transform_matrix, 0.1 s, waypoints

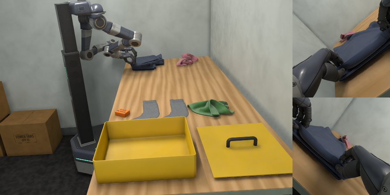R 372 -4 51, 44 -6 -90, 89 -12 44, 3, tips 22 43 122, 21 62 126, 3 59 125, -12 55 122, -28 56 109. L 454 177 54, 37 -25 -89, -75 49 -45, 4, tips 14 -42 122, 21 -62 126, 4 -60 125, -13 -55 122, -28 -56 109. Base. Camera -363 -2117 639, 34 86 -38, 91 -40 -8
right matrix: 0.134 0.888 0.439 0.372 0.991 -0.121 -0.057 -0.004 0.003 0.443 -0.896 0.051; gripper: 0.003; thumb: 0.022 0.043 0.122; index: 0.021 0.062 0.126; middle: 0.003 0.059 0.125; ring: -0.012 0.055 0.122; little: -0.028 0.056 0.109
left matrix: -0.551 -0.746 0.373 0.454 -0.834 0.493 -0.246 0.177 0.000 -0.447 -0.895 0.054; gripper: 0.004; thumb: 0.014 -0.042 0.122; index: 0.021 -0.062 0.126; middle: 0.004 -0.060 0.125; ring: -0.013 -0.055 0.122; little: -0.028 -0.056 0.109
base: 0.000 0.000 0.000

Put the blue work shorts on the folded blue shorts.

right matrix: 0.133 0.891 0.434 0.372 0.991 -0.120 -0.057 -0.004 0.002 0.438 -0.899 0.051; gripper: 0.000; thumb: 0.016 0.048 0.120; index: 0.020 0.053 0.123; middle: 0.004 0.057 0.124; ring: -0.012 0.058 0.121; little: -0.028 0.060 0.109
left matrix: -0.554 -0.750 0.361 0.453 -0.832 0.497 -0.245 0.178 0.005 -0.436 -0.900 0.052; gripper: 0.000; thumb: 0.017 -0.047 0.120; index: 0.021 -0.053 0.123; middle: 0.004 -0.056 0.124; ring: -0.012 -0.057 0.121; little: -0.028 -0.059 0.109
